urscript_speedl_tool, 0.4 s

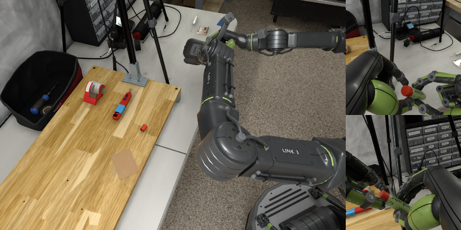R 99 643 744, -78 57 -26, -52 -34 79, 13, tips 15 33 123, 23 61 125, 6 62 125, -10 43 56, -22 42 50. L 81 614 718, 34 75 57, 86 -1 -51, 10, tips 14 -29 124, 17 -64 126, 7 -44 69, -10 -41 62, -22 -41 56. Camera 1658, -3 80 60, 100 4 0

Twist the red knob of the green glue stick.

speedl(in_tool([0.000, 0.000, 0.000, 0.00, 0.00, 0.00]), a=5) # right
rq_move(255) # right
set_thumb([0.000, 0.000, 0.000]) # right
set_index([0.000, 0.000, 0.000]) # right
set_middle([0.000, 0.000, 0.000]) # right
set_ring([0.000, 0.000, 0.000]) # right
set_little([0.000, 0.000, 0.000]) # right
speedl(in_tool([0.000, 0.000, 0.000, 0.00, 0.00, 0.00]), a=5) # left
rq_move(225) # left
set_thumb([0.004, -0.002, 0.000]) # left
set_index([-0.003, -0.002, -0.002]) # left
set_middle([-0.002, 0.002, 0.014]) # left
set_ring([0.000, 0.000, 0.005]) # left
set_little([-0.002, 0.001, 0.006]) # left
